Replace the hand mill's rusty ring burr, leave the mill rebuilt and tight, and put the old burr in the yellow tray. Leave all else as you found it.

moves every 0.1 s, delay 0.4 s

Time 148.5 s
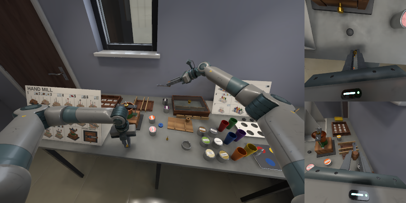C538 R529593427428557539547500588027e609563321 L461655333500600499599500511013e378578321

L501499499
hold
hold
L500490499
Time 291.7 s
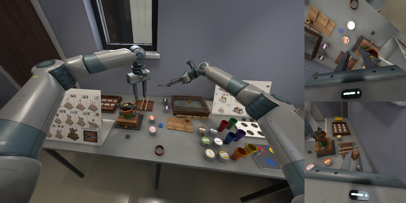C538 R529593427428557539547500588027e609563321 L483597384500600500420500439047e411538339

L533560493501477499500e530532506
L523566494501477500500e522539504
L517568495501477500500e518539503
L511570496500477499500
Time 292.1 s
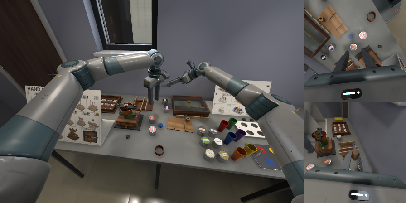C538 R529593427428557539547500588027e609563321 L504603380499600500439499421051e428540343

L507569497500478499500
L504562498500480499500
L502552498501483500500
L501536499501489500500
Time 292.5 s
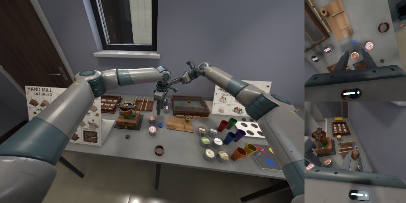C538 R529593427428557539547500588027e609563321 L513624378499600500461499408051e436551345

L500521499
hold
hold
hold
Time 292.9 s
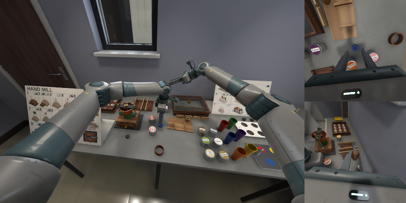C538 R529593427428557539547500588027e609563321 L516644378500600499484499401051e438563344

hold
hold
hold
hold
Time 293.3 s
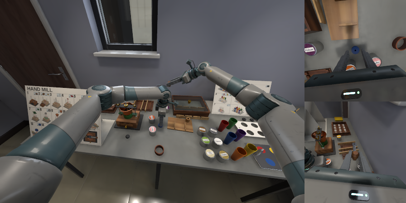C538 R529593427428557539547500588027e609563321 L516650378500600500489500401051e439567344

L498499499
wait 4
L499510498e503505499
L499521498e504512498
L499525498e506515498
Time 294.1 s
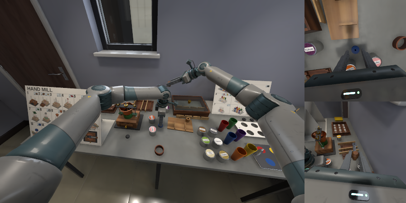C538 R529593427428557539547500588027e609563321 L515650378500600500489500401051e439567344

L499522498e505514498
L499513499
hold
hold
hold
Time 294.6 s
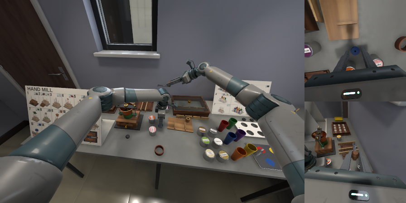C538 R529593427428557539547500588027e609563321 L515655378500600500489500401051e439569344

L499499499500500500460
L499499499500500500460
L499499499500500500460
L500499498500500499490
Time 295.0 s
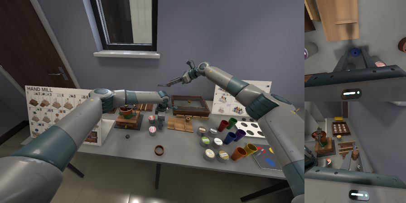C538 R529593427428557539547500588027e609563321 L515659378500600500489500401051e440571344

L500499499500500499490
L499499499500500500490
L499499499
hold
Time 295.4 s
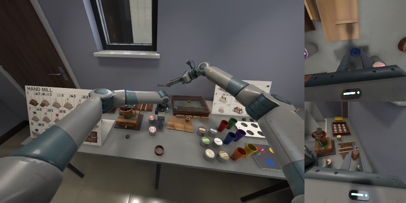C538 R529593427428557539547500588027e609563321 L515659378500600500489500401037e440571344

hold
hold
hold
L499488499
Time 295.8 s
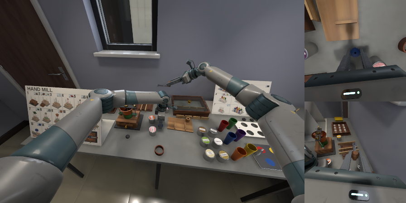C538 R529593427428557539547500588027e609563321 L515659378500600500489500401037e440571344

L499476499
L499459499
L499446499
L499436499500499500500e497464503
L497431499500498500500e495461502
Re495501503 L493429499500497500500e493460501
